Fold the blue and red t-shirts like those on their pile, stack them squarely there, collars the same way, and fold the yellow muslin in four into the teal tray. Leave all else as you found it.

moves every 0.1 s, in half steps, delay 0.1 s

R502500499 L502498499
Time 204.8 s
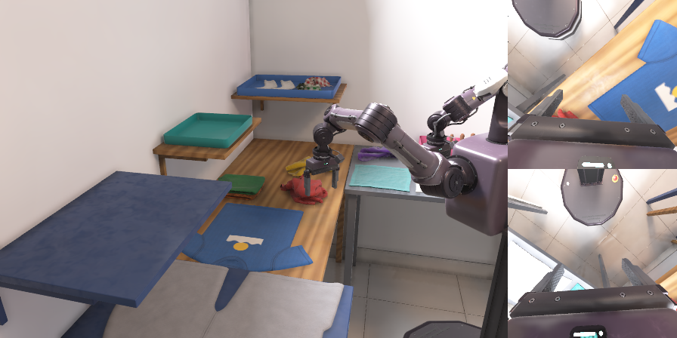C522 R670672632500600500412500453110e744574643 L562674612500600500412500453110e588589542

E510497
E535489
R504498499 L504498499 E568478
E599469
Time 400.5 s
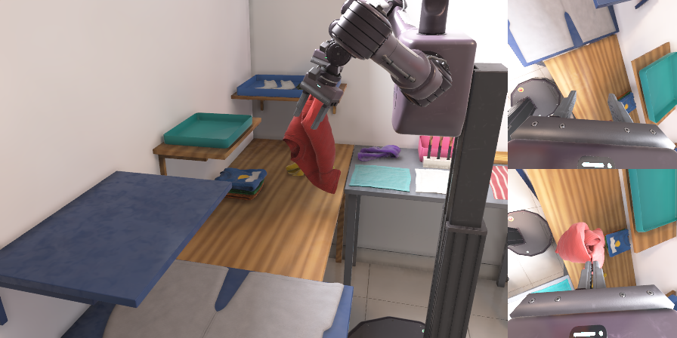C522 R561587647466594504417468545002e638521694 L539591559459591511436463567060e559521479

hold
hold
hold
L504506499503498497500
L504516501506496494500e490526488
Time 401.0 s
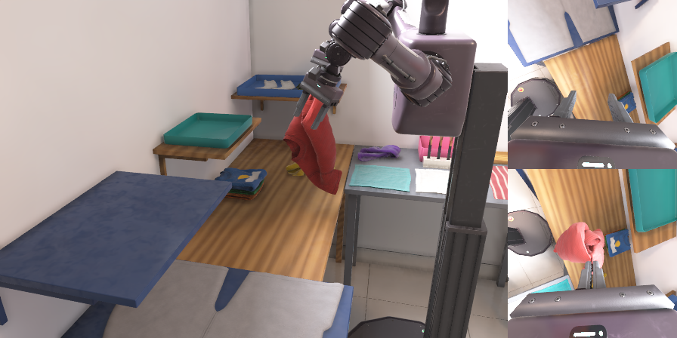C522 R561587647466594504417468545002e638521694 L539591559459591511436463567060e559521479

L504528501511494488500
L508538504516492484500
L509546508519490481500e509534468
L511552509521490479500e511536467
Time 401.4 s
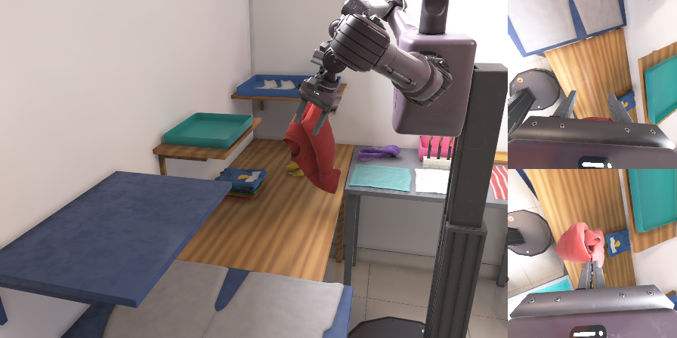C522 R561587647466594504417468545002e638521694 L540597559466592517430463561060e558528475

L512554513523490478500e509546468
L513556515523490478500e508552470
L512556517523490478500e507556475
L512556519523490478500
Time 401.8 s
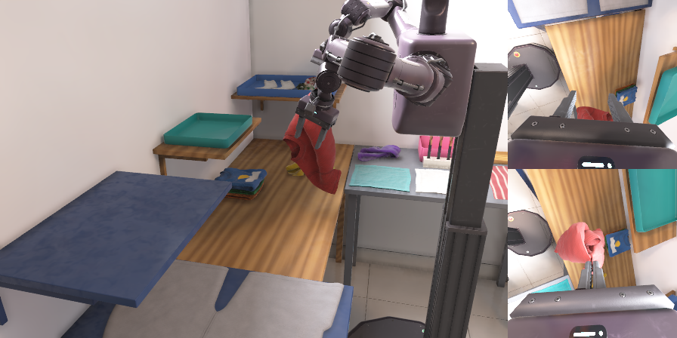C522 R561587647466594504417468545002e638521695 L542609562480593530420466549060e560537468

L512556519521488479500
L515556521521490479500
L518558524523494480500
L518558526521498481500
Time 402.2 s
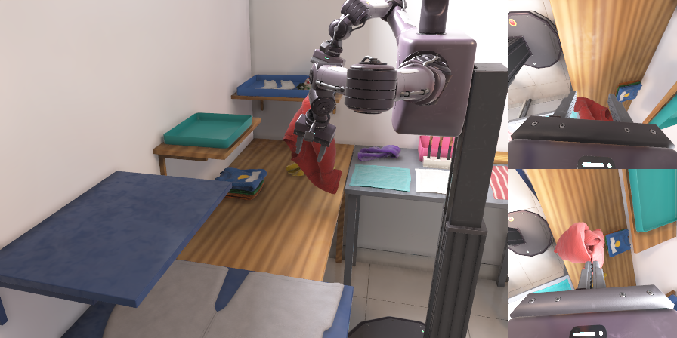C522 R561587647466594504417468545002e638521695 L544622567492590544411474538060e561547464

L522558531521500481500
L525558538522500483500
L529560545522500483500
L534560550521502481500e466526532
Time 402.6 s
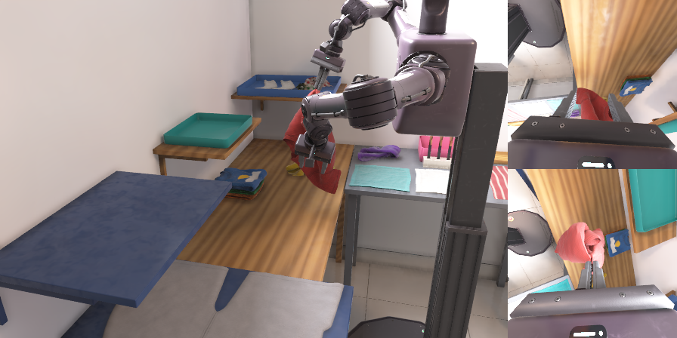C522 R561587647466594504417468545002e638521695 L549636574504582558407481533060e561555464

L538560553521502481500
L539560557522500483500
L542562562521500481500
L543562564521500481500
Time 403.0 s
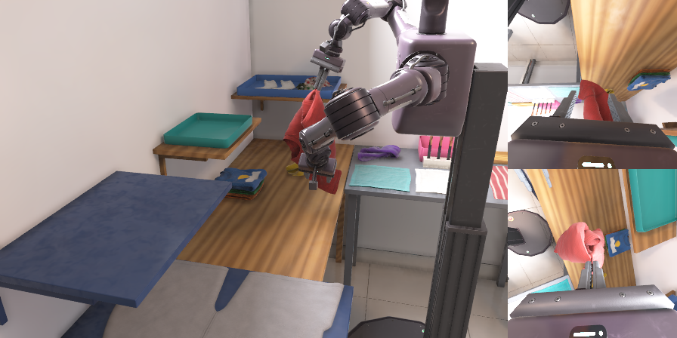C522 R561587647466594504417468545002e638521694 L556650585515570570405490531060e553563472

L542556560520500483500
L538548553517502486500
L530536541513502490500
L520524529508500493500e491530532
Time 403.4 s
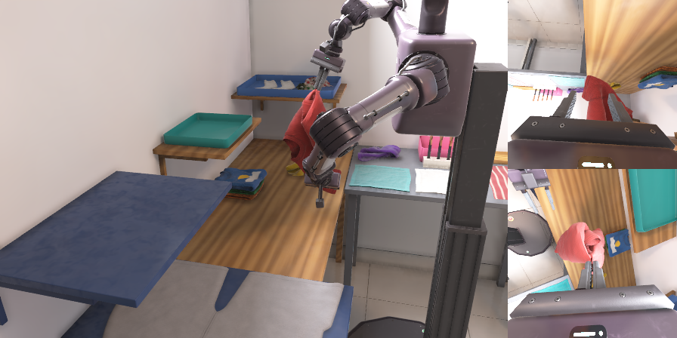C522 R561587647466594504417468545002e638521695 L564663598524557578405498530060e548576483

L510510513
L505502503502500499500
hold
hold
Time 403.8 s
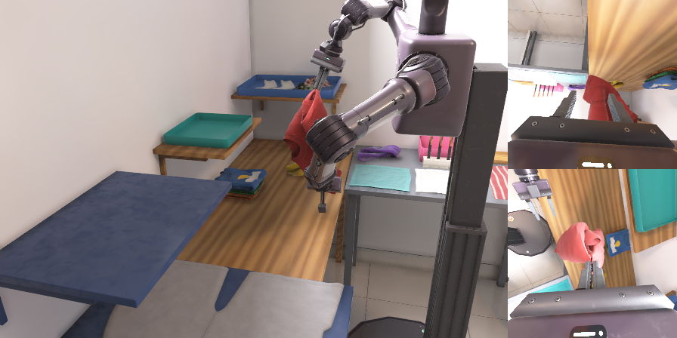C522 R561587647466594504417468545002e638521695 L566666602526553581405500530060e547581487

L502498499
hold
R504498499500502500500
R504498499498506501500 L499500498
R504498499498510501500 L495502497
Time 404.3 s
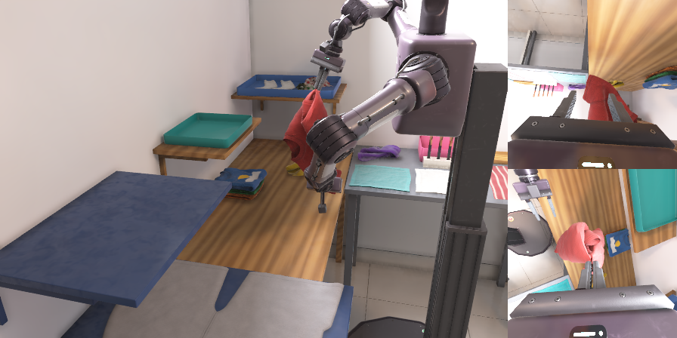C522 R561587647466594504417468545002e638521694 L566666602526553581405500530060e547581487

R504498499496516501500 L493502498
R504498499494520502500 L491504499
R504496499494522500500 L489506497
R504496501494526500500 L489506497
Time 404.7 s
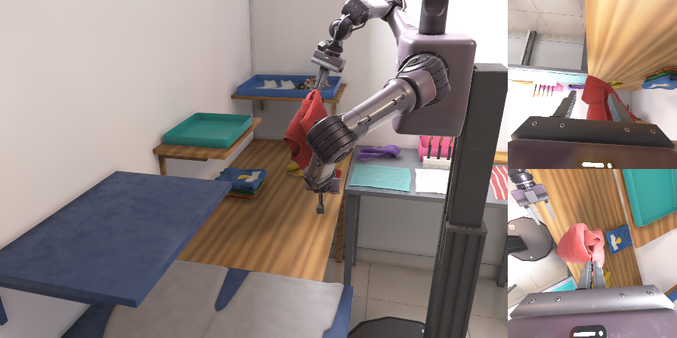C522 R561587647466594505423469556002e638521694 L565667602526553581405500530060e547581487

R504498501494526500500 L491504497
R506498500494526500500 L491506499
R506496500494526502500 L489506499
R504496501492526502500e502488493 L489506499
